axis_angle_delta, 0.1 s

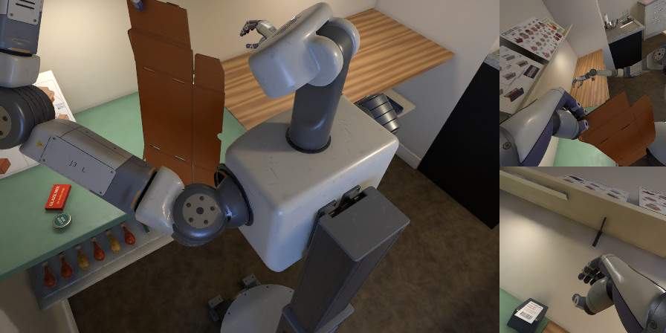R 729 -336 1180, 72 38 -59, 60 10 79, 30, tips 15 24 124, 21 69 125, 4 69 125, -13 70 122, -28 71 109. L 410 129 1560, -11 -10 -99, -40 92 -5, 0, tips 15 -40 124, 20 -51 126, 5 -51 124, -13 -49 122, -28 -50 109. Base. Camera -243 343 1873, 51 -38 -77, -57 -82 3

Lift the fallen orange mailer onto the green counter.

right position: 0.0 0.0 0.7; gripper: 3.0; thumb: 0.0 -0.1 0.0; little: 0.0 0.0 0.0
left position: 0.0 0.0 0.7; thumb: 0.0 -3.8 -2.1; index: -0.2 3.0 -1.7; middle: 0.0 0.6 -0.3; ring: 0.1 0.7 -0.3; little: 0.0 0.0 0.0
base: 0.0 0.0 0.0
